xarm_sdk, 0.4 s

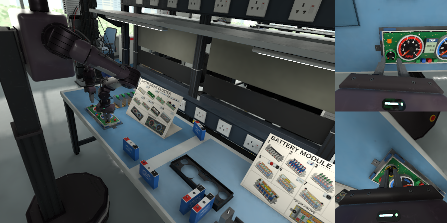R 330 23 53, 10 10 -99, -69 72 0, 12. L 336 291 85, 0 0 -100, -11 -99 0, 32. Base. Camera -147 -1049 764, 61 63 -48, 75 -66 9
right.set_servo_cartesian([330.0, 23.0, 53.0, -179.9, 8.1, -136.3])
right.set_gripper_position(92)
left.set_servo_cartesian([335.5, 291.2, 84.7, 179.9, -0.1, -6.5])
left.set_gripper_position(246)
base.move(0.0, 0.0, 0.0)

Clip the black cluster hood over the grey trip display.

right.set_servo_cartesian([330.0, 22.8, 55.8, -180.0, 8.1, -136.3])
right.set_gripper_position(208)
left.set_servo_cartesian([335.5, 291.3, 84.6, 179.9, -0.1, -6.6])
base.move(0.0, -0.2, 0.0)
